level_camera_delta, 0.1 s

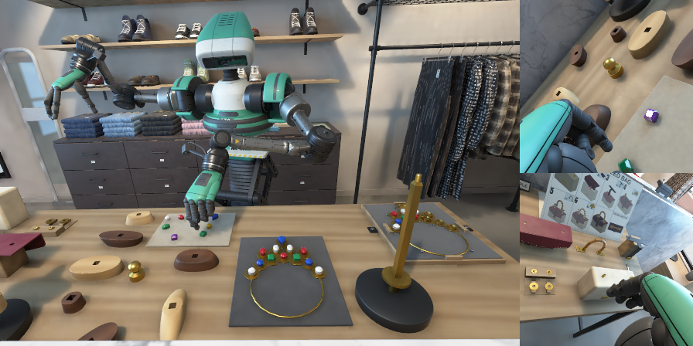R -614 110 844, 0 100 0, -61 0 -79, 96, tips 15 -12 123, 21 106 124, 4 106 125, -13 107 122, -28 104 102. L -169 370 574, 0 100 0, 39 0 92, 13, tips 16 -27 124, 15 -66 125, 6 -44 74, -10 -40 66, -22 -39 59. Base. Camera 421, -1 38 93, 100 3 0

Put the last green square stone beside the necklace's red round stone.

R500500500 L500502500500501500501t500500500i500501500m500500500r500500499l500500500
